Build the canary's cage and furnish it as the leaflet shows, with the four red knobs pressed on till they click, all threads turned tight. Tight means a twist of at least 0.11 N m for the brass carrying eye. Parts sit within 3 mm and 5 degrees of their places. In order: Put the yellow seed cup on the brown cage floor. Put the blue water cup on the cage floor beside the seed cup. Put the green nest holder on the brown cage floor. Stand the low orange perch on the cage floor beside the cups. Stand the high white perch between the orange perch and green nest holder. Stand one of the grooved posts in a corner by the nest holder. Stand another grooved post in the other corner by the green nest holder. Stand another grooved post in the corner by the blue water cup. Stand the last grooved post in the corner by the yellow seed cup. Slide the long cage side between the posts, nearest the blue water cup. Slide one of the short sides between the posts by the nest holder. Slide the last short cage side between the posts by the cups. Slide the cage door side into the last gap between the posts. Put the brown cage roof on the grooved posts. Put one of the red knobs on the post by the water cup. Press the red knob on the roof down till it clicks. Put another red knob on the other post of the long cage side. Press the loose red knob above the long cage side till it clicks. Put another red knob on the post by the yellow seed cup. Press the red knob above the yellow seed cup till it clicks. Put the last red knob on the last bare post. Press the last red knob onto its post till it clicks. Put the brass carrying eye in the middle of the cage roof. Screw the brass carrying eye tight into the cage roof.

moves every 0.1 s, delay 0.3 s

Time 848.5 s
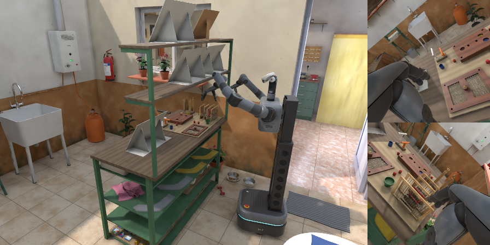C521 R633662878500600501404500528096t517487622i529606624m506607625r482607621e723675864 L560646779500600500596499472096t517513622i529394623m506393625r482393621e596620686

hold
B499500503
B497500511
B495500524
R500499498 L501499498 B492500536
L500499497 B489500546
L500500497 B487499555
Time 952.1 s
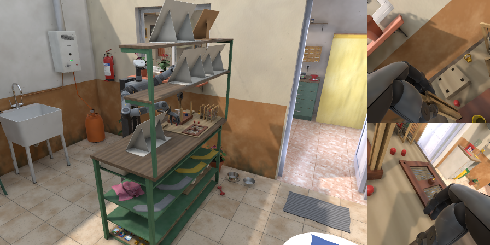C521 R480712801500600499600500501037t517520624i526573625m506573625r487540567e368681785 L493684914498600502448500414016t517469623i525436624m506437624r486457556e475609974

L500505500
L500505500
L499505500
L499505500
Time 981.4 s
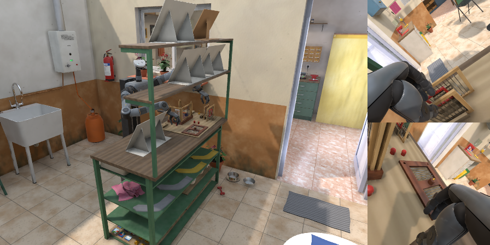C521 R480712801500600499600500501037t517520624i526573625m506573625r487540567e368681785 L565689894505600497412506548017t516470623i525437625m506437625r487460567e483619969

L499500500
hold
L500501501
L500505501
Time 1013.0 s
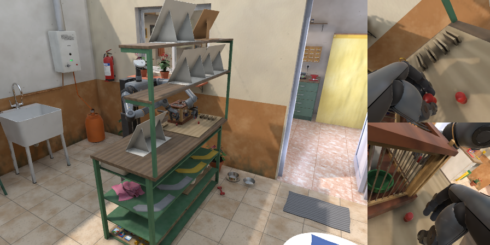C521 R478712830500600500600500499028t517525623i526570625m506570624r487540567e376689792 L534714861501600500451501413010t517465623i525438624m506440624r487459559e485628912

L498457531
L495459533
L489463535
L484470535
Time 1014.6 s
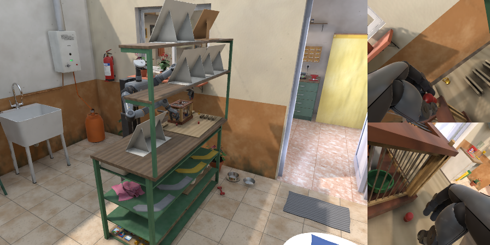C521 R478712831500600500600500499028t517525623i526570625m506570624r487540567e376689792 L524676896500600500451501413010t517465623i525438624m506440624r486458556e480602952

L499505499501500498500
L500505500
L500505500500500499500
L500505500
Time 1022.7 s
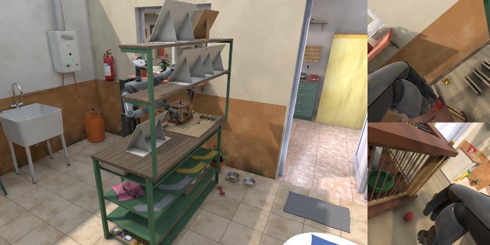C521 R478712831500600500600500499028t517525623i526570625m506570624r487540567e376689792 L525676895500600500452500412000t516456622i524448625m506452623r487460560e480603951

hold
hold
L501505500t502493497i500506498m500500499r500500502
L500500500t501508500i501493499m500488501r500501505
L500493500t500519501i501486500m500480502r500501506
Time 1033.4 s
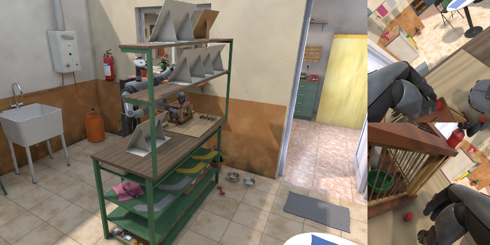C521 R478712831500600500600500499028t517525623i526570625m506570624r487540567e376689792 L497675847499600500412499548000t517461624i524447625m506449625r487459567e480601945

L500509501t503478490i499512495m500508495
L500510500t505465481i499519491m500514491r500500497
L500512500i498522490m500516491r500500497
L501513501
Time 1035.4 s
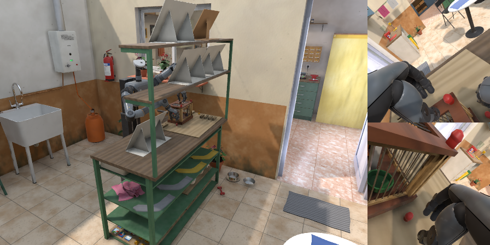C521 R478712830500600500600500499028t517525623i526570625m506570624r487540567e376689792 L499668857499600500413499548029t517476624i526431625m506431625r487460567e477601957

L511501552
L511503551
L511505551
L511509551
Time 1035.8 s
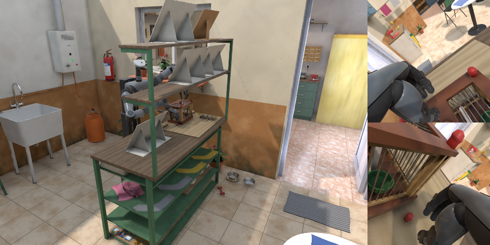C521 R478712831500600500600500499028t517525623i526570625m506570624r487540567e376689792 L504668880499600500413500548029t517476624i526431625m506431625r487460567e471608980

L510513550
L508520547
L506527543
L503535536e473522517
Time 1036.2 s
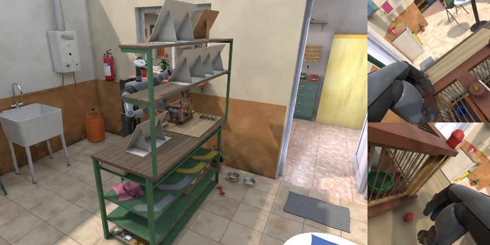C521 R478712831500600500600500499028t517525623i526570625m506570624r487540567e376689792 L509672902499600500413499549029t517476624i526431625m506431625r487460567e458621999

L499541528501500500500e478517512
L494545520e483512508
L489548513501500500500e490502504
L486549507e497494501
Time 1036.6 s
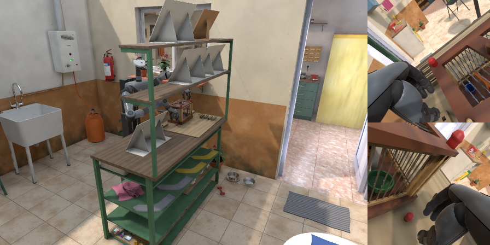C521 R478712831500600500600500499028t517525623i526570625m506570624r487540567e376689792 L510687919499600500413499549029t517476624i526431625m506431625r487460567e446631999

L485546503e506489496
L486539501
L488531499
L492522499
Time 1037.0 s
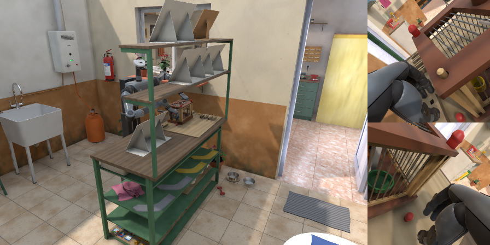C521 R478712831500600500600500499028t517525623i526570625m506570624r487540567e376689792 L505708923499600501413499549029t517476624i526431625m506431625r487460567e444629999

L495514500
L497507500
L498502500500500501500
hold
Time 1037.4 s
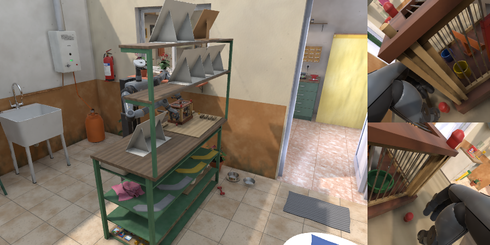C521 R478712831500600500600500499028t517525623i526570625m506570624r487540567e376689792 L501719923499600501413499549029t517476624i526431625m506431625r487460567e449628999

hold
R502502501502500500500 L501506499500500499500
R505504501505500500500 L501513498499500499500
R507505501509500500500 L501517498
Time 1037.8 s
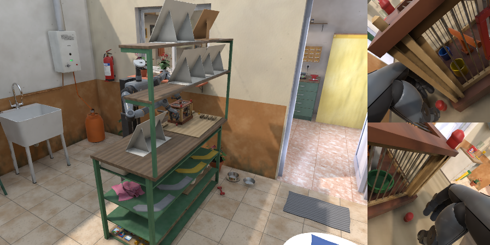C521 R478712831500600500600500499028t517525623i526570625m506570624r487540567e376689792 L501719923498600501413498549029t517476624i526431625m506431625r487460567e449628999

R508506501512500500500 L500518499t500496500i500503500m500503500
R508508501513499500500 L500516500t500490500i499509500m500509500
R508508501513499500500 L500512500t500495500i500505500m500504500
R507507501512500500500 L499506500t500493498i500503499m500503499r500500499
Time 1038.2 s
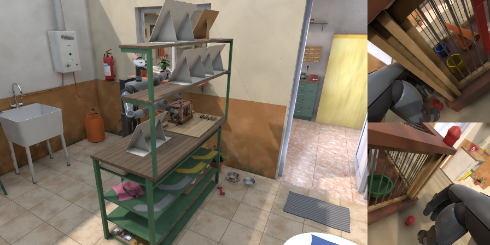C521 R481714832500599512600500499028t517525623i526570625m506570624r487540567e376691793 L501726922499600500413499549028t517475624i525431625m506431625r487460567e455626999

R505507501510500500500 Lt501489497i500504498m500504498r500500497
R503505501507500500500 Lt502483495i499508498m500508497
R501504501505500500500 L500500500t501486496r500500497
R500503501 Li499508498r500500497
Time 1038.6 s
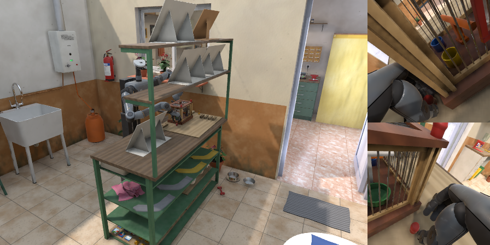C521 R484718833500595530600500500028t517525623i526570625m506570624r487540567e375693795 L501729922499600500413499549014t517467623i525437624m506437624r487460566e458626999

L500499500r500500497
L500491500r500500497
L501481501t502488496r500500497
L503470502e476501513
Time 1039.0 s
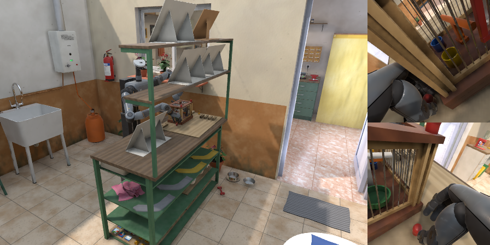C521 R485719833500594534600500500028t517525623i526570625m506570624r487540567e375694796 L501729922499600500413499549011t517465623i525438624m506438624r487460561e458626999

L506461503r500499497e473500513
L510456505
L513452505
L511450503500504500500r500499499
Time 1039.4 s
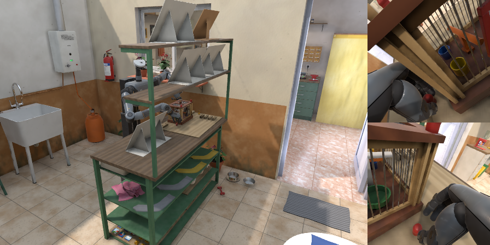C521 R485719833500594534600500500028t517525623i526570625m506570624r487540567e375694796 L502717923499600500413499549011t517465623i525438624m506438624r487460559e448626999

L505450499500508500500
L499453495500510500500e489507504
L494457492500509500500
L488466488500508500500
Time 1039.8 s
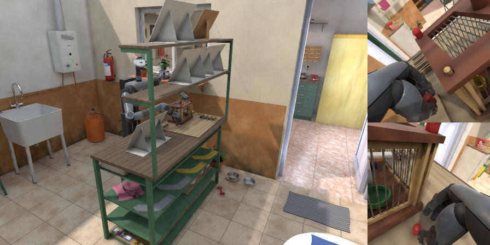C521 R485719833500594534600500500028t517525623i526570625m506570624r487540567e375694796 L507695924500600500416500554011t517465623i525438624m506438624r487458557e439627999

L482475485500508500500
L478482484500507501500
L476488484500506501500
L480494488500505500500
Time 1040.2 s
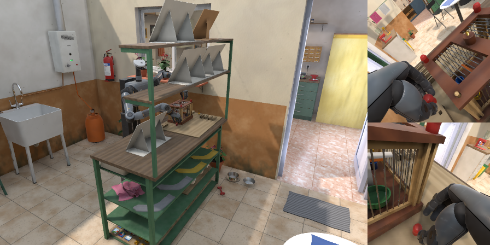C521 R485719833500594534600500500028t517525623i526570625m506570624r487540567e375694796 L502679919500600500424500565011t517465623i525438624m506438624r487458557e437629999

L487498492
L494500496
hold
hold
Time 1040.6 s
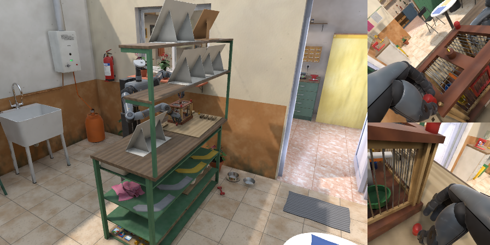C521 R485719833500594534600500500028t517525623i526570625m506570624r487540567e375694796 L493676914500600500428500570011t517465623i525438624m506438624r487458557e437629999

hold
L499500501499500500500
L499501501497500500500
L499503501497500500500
L498504501497500500500e494507502
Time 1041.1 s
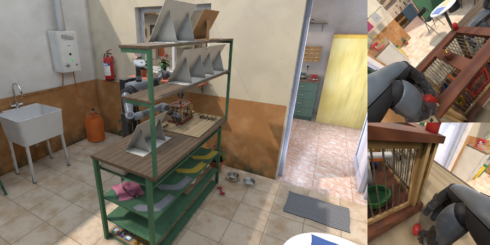C521 R485719833500594534600500500028t517525623i526570625m506570624r487540567e375694796 L493676913500600500428500570011t517465623i525438624m506438624r487458557e436629999

L499505501
L500505501
L500505500
L500504500
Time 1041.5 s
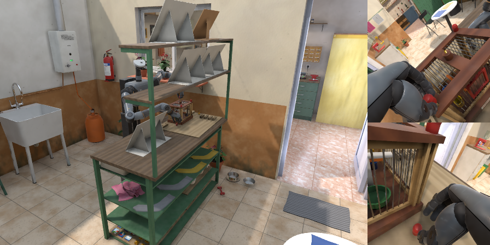C521 R485719833500594534600500500028t517525623i526570625m506570624r487540567e375694796 L492677914500600496428503570011t517465623i525438624m506438624r487458557e434631999

L500505500
L499505500
L499504500
hold
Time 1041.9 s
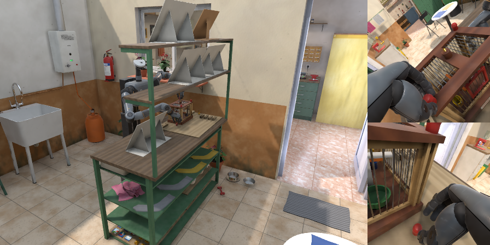C521 R485719833500594534600500500028t517525623i526570625m506570624r487540567e375694796 L492680914500600496428503570011t517465623i525438624m506438624r487458557e434631999

hold
hold
Lt501491497i500506498m500505498r500499500
Lt500497499i500502499m500502499
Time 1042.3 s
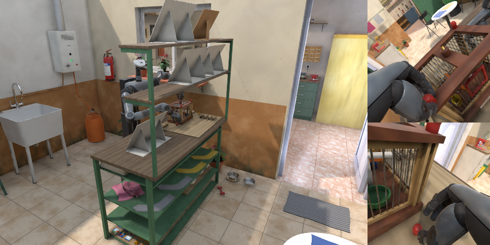C521 R485719833500594534600500500028t517525623i526570625m506570624r487540567e375694796 L492681914500600496428503570011t517465623i525438624m506438624r487458557e434631999

Lt500501500i500499500m500499500r500501500
Lt500501500i500498500m500498500r500501500
Lt500501500i500498500m500498500
Lt500502500i500498500m500498500
Lt500504500i500497500m500496500
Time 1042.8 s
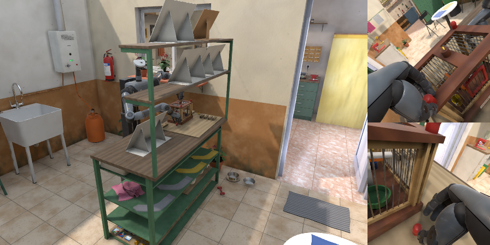C521 R485719833500594534600500500028t517525623i526570625m506570624r487540567e375694796 L492681914500600496428503570014t517467623i525437624m506437624r487458557e434631999

Lm500497500
Lt500504500r500501505
Li500499500
L500499500t500502500r500501505
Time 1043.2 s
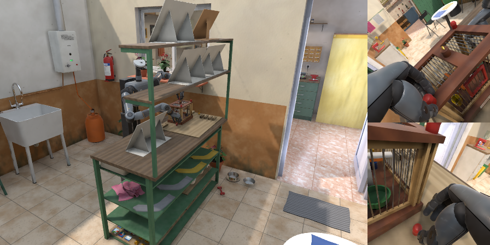C521 R485719833500594534600500500028t517525623i526570625m506570624r487540567e375694796 L492681914500600496428503570020t517470623i525434624m506434624r487458557e434631999

L500497499r500500506
L500495499501500500500t500501501m500500501
L500495499
L501494499501500500500
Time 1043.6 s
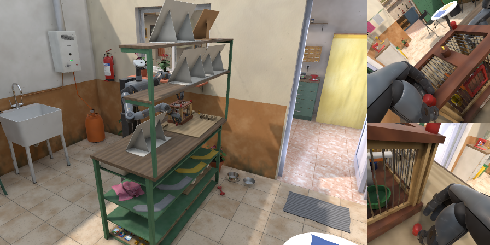C521 R485719833500594534600500500028t517525623i526570625m506570624r487540567e375694796 L492681914500600496428503570024t516473623i525433624m506433624r487460562e434630999

L501494500501500500500t500498500i500501500m500502500
L500494500501500501500t500494500i500504501m500506500
L500494499501500501500
L500494499501500500500t500495500i500505500m500506500
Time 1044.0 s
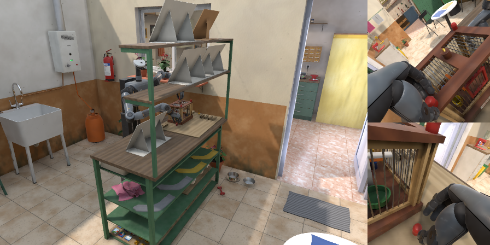C521 R485719833500594534600500500028t517525623i526570625m506570624r487540567e375694796 L492678914500600497428502570024t516474624i525433624m506433625r487459566e435630999

L500495499501500500500t500495500i499507500m500506500
L500495499501500500500t500495500i499507500m500506500
L500496500501500500500t500495500i499506500m500506500
Lt500495499i499507499m500506499
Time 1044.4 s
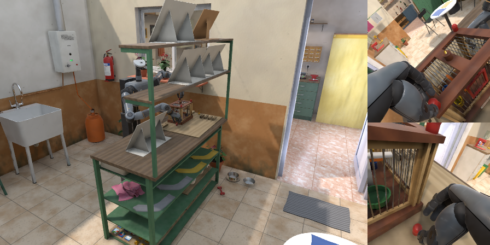C521 R485719833500594534600500500028t517525623i526570625m506570624r487540567e375694796 L492676913499600499428500570011t516467624i525439625m506440625r487459566e437629999

L500500500t500495499i499506499m500505499
Lt500495500m500503500
L500502500
L500504500t501495499i500504499m500503499
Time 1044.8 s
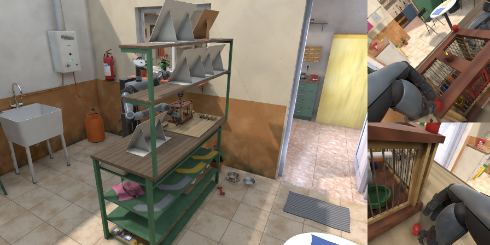C521 R485719833500594534600500500028t517525623i526570625m506570624r487540567e375694796 L492675913499600500428499570000t516461623i524447625m506448624r487459566e437629999

L500505500t502487495i499508497m500507497r500500497
L500506500t502484493i499509496m500507496
L499508500t505470485i499516493m500513493r500500497
L500509500t504473487r500500497
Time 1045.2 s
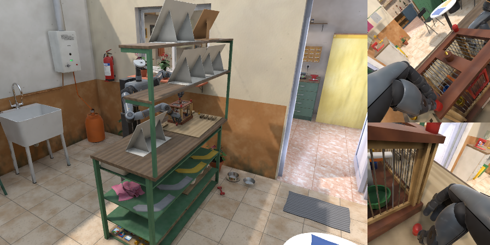C521 R485719833500594534600500500028t517525623i526570625m506570624r487540567e375694796 L493675913499600499428500570000t516459624i524448625m506450624r487459566e437629999

L500511500t503479491i499514495m500509496
L501512501t503484494i499512496m500506497r500500497
L502501500500500500500t502489496i499509497m500504498r500499498
L502500500500500501500t502492497i499507497m500502499r500499500
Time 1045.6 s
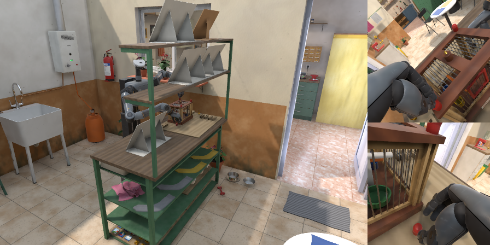C521 R484718833500594534600500500028t517525623i526570625m506570624r487540567e375694796 L492676913500600499428500570000t516457623i524448625m506453623r487459562e437629999

Lt501496499i500502499m500498501r500500502
Li500501499r500501503
Lt501492498i500501499m500499500
Lt501493498r500500502
